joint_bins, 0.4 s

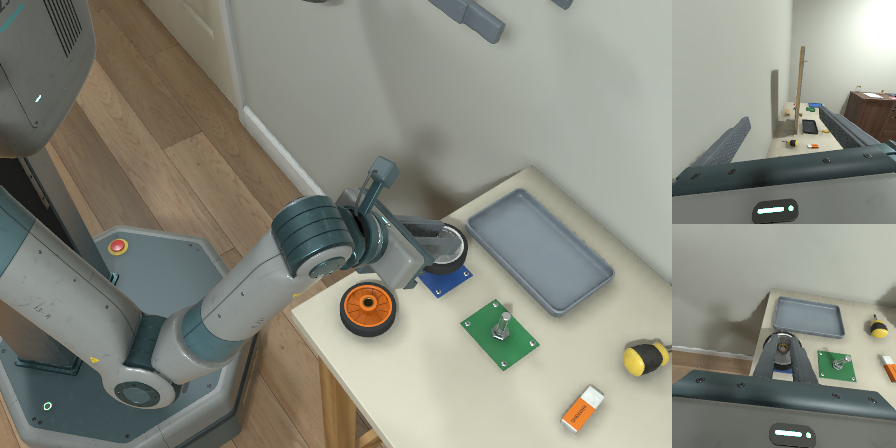R joints 26 6 -9 119 37 -96 164, 650 -78 870, 54 55 -64, 71 -70 0, 23. L joints 48 28 -29 122 38 -57 -149, 707 64 1129, 78 -63 -9, -61 -78 18, 128. Torso joints 639. Camera 614 -619 1619, -12 58 -81, 98 18 -1

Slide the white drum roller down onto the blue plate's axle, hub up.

124 128 128 126 128 132 125 0 128 128 128 128 128 128 128 255 128
